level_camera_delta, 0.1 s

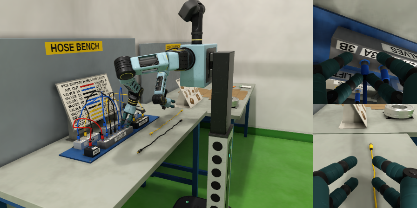R 94 470 1786, 41 39 83, 90 0 -44, 20, tips 19 -18 131, 19 18 131, -19 18 131, -19 -18 131. L -199 493 1430, -34 94 3, -9 0 -100, 32, tips 19 24 131, 19 -25 131, -19 -10 132, -19 10 132. Base. Camera 574, -1 25 97, 100 2 0

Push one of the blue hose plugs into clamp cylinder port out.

R500500500500500500499i500500500m500500500r500499500 L500500500500500500469t500490497i500515495m500510492r500490492 B500500500
